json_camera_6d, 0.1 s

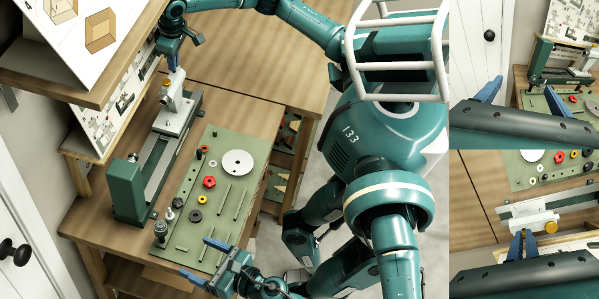R -142 -236 1470, -5 59 81, -31 76 -57, 8. L -64 249 1215, -82 -28 49, 54 -66 53, 86. Base. Camera 1324, 4 -59 -80
{"right": {"position": [-0.142, -0.236, 1.470], "rotation": [0.950, 0.274, -0.147, -0.308, 0.760, -0.572], "gripper": 0.008}, "left": {"position": [-0.064, 0.249, 1.215], "rotation": [-0.176, -0.700, -0.692, 0.539, -0.657, 0.527], "gripper": 0.086}, "base": [0.000, 0.000, 0.000]}

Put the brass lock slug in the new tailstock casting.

{"right": {"position": [-0.143, -0.234, 1.472], "rotation": [0.951, 0.270, -0.153, -0.307, 0.755, -0.580], "gripper": 0.000}, "left": {"position": [-0.064, 0.249, 1.215], "rotation": [-0.176, -0.700, -0.692, 0.539, -0.657, 0.527], "gripper": 0.086}, "base": [0.000, 0.000, 0.000]}
